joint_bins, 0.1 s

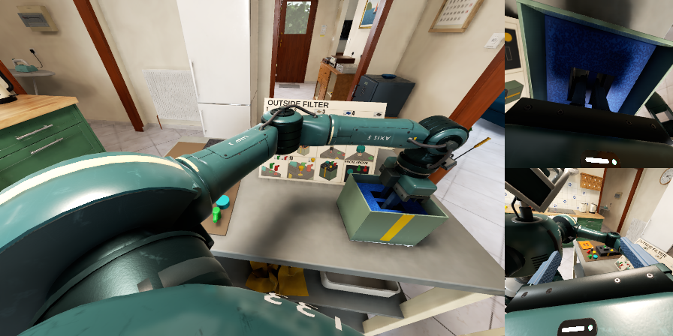R joints 58 29 -6 107 135 -88 137, 332 -126 423, -36 93 -7, 86 36 36, 110. L joints 89 11 -86 65 -92 92 5, 552 40 90, 0 0 -100, -74 -67 0, 11. Torso joints 356. Base. Head 48 39. Camera 87 64 455, 52 58 -63, 74 -67 0

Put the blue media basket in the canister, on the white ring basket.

128 128 128 128 128 128 128 255 126 128 127 128 127 126 128 0 128 128 128 128 128 128
